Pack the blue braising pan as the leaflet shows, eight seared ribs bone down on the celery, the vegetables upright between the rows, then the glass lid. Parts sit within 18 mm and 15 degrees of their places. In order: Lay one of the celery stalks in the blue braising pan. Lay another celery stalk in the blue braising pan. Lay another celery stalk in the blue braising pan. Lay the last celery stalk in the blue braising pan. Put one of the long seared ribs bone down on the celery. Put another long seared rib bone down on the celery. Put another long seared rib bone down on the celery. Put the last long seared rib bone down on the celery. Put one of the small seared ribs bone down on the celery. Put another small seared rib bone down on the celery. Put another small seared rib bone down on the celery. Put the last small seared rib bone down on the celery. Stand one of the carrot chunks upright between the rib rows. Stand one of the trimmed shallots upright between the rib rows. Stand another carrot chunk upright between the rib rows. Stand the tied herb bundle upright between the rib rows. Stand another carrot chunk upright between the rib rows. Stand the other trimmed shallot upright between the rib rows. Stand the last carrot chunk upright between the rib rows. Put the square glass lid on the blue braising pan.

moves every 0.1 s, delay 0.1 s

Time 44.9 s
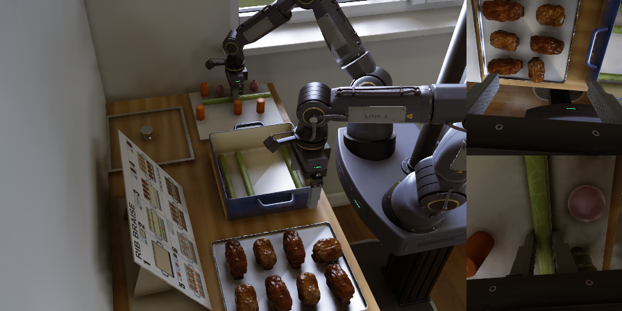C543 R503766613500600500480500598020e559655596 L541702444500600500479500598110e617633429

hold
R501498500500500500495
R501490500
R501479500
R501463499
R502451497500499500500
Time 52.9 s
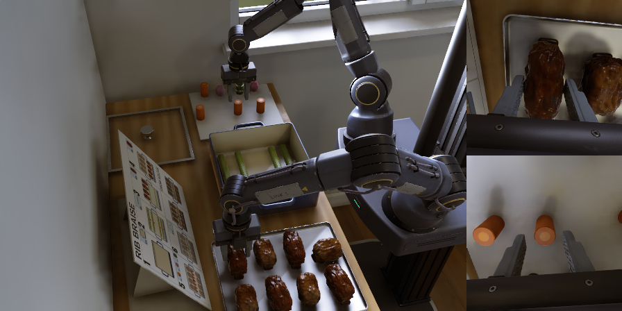C543 R506752593500600500402500480045e570646593 L502761438500600500598500520047e568661423

L501498500
L501489500
L501477500500499500493
L501460500500497500504
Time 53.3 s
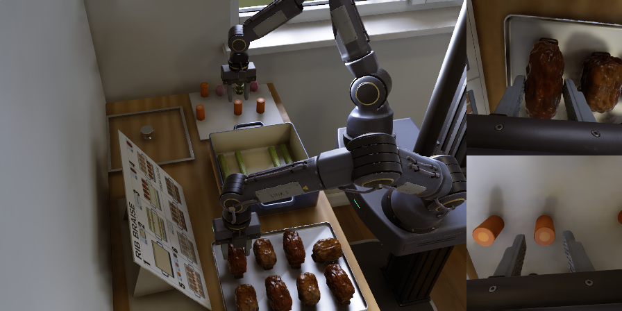C543 R506752593500600500402500480045e570646593 L503757438500600500598500520046e570660423

L501446502500494500500
L500438510500486500500
L500442523500478500500
L499464543500473500500
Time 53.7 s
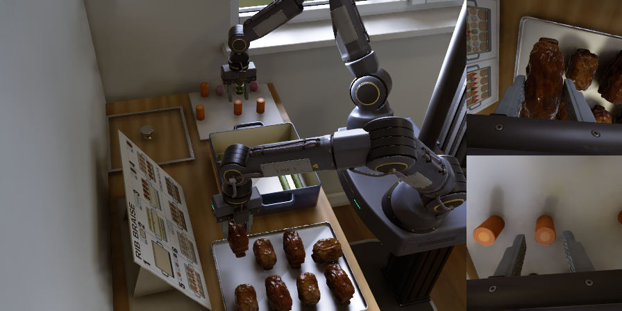C543 R506752593500600500402500480045e570646593 L502733443500600500592500539046e576651428

L498486559500470500500
L498498566500468500500
L498499568501467500500
L499499569501466500500
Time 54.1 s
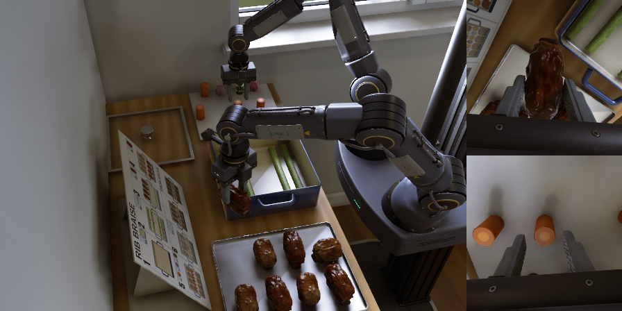C543 R506752593500600500402500480045e570646593 L501730470500600500565500576046e572650442

L499498569500466500500
L499498568500467501500
L498499566500468501500
L498499567501469500500
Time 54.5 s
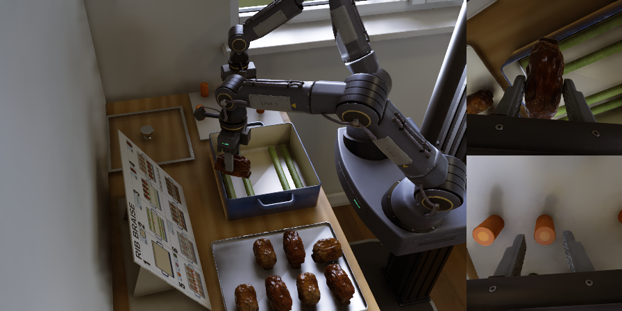C543 R506752594500600500402500480045e570646593 L500730500500600499521501598046e567653462

L498500566501472500500
L499503563500476501500
L500507558500480501500
L500508543501486500500
